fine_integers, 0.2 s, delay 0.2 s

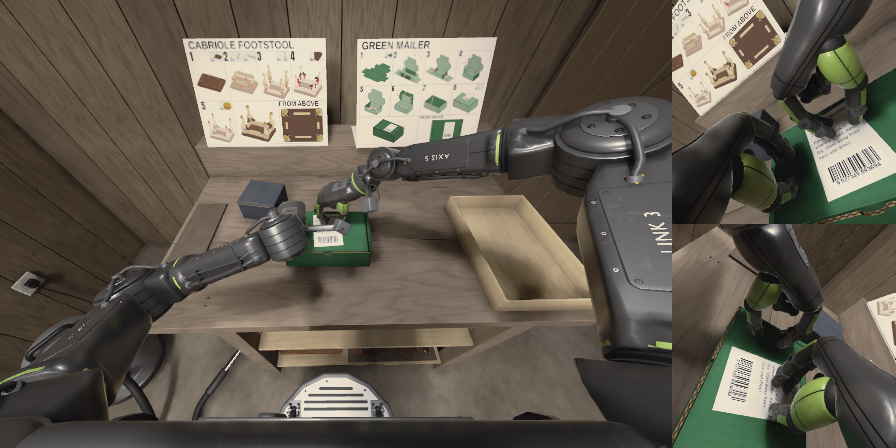R 505 13 950, 2 7 -100, 20 98 7, 16, tips 13 29 125, 24 59 126, 6 60 125, -10 40 66, -22 39 59. L 473 91 952, 24 3 -97, -96 -14 -25, 21, tips 13 -30 124, 23 -66 126, 6 -67 126, -10 -40 66, -21 -39 60. Base. Head 0 49. Camera 97 0 1404, 66 0 -75, 0 -100 0
50488,1298,95035,3155,31082,1077,1573,1282,2864,12537,2380,5885,12576,592,5991,12542,-999,4020,6580,-2163,3930,5943,47306,9115,95203,-22276,19248,-2438,2140,1311,-3000,12370,2345,-6620,12585,612,-6661,12550,-1006,-4023,6593,-2111,-3926,5985,0,0,0,-15,8508

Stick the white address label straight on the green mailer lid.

46850,1397,94501,3158,31177,1079,1311,1902,3147,12557,2382,5901,12581,589,5986,12544,-1010,4103,6618,-2147,3962,5910,47462,9273,94031,-22247,19184,-2347,2811,1816,-2293,12579,2341,-6615,12587,608,-6634,12578,-1009,-4027,6562,-2154,-3954,5951,8,2,0,-4,8483
